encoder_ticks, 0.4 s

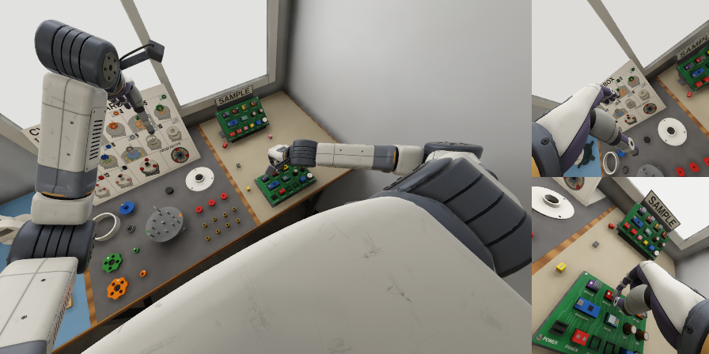R joints 7 61 -41 119 18 -55 57, 442 -292 54, 0 0 -100, 100 1 0, 2, tips 15 36 124, 16 60 125, 6 45 62, -10 43 56, -22 41 50. L joints 58 4 -39 95 17 -108 42, 609 17 336, 0 0 -100, -100 0 0, 96, tips 15 12 123, 21 -106 124, 4 -106 125, -13 -107 122, -28 -104 102. Torso joints 793. Base. Camera 108 -36 689, 44 -27 -86, -53 -85 0
2128,2746,1587,3398,2252,1419,2699,2,15,36,124,16,60,125,6,45,62,-10,43,56,-22,41,50,2704,2090,1602,3125,2236,819,2524,96,15,12,123,21,-106,124,4,-106,125,-13,-107,122,-28,-104,102,793,0,0,2048

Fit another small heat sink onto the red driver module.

2126,2743,1587,3398,2249,1415,2704,0,17,47,120,18,50,121,6,44,63,-10,42,56,-21,41,50,2705,2090,1602,3124,2236,819,2524,96,15,12,123,21,-106,124,4,-106,125,-13,-107,122,-28,-104,102,793,0,0,2048
